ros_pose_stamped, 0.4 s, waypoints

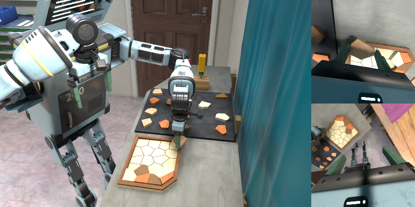R 399 -167 447, 0 0 -100, 0 -100 0, 110. L 492 176 78, 1 1 -100, 41 -91 -1, 71. Base. Camera 998 -584 877, -54 64 -55, 78 63 -3
right_pose: {position: {x: 0.3988, y: -0.1667, z: 0.4468}, orientation: {x: -1.000, y: 0.001, z: -0.001, w: 0.001}}
right_gripper: {position: 0.1100}
left_pose: {position: {x: 0.4918, y: 0.1759, z: 0.0784}, orientation: {x: -0.978, y: -0.211, z: -0.005, w: 0.006}}
left_gripper: {position: 0.0714}
base: {forward: 0.0000, left: 0.0000, turn_left: 0.000}

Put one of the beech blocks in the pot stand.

right_pose: {position: {x: 0.3986, y: -0.1669, z: 0.4468}, orientation: {x: -1.000, y: 0.001, z: -0.001, w: 0.002}}
left_pose: {position: {x: 0.4834, y: 0.0546, z: 0.0780}, orientation: {x: -0.990, y: -0.144, z: -0.003, w: 0.005}}
left_gripper: {position: 0.0670}
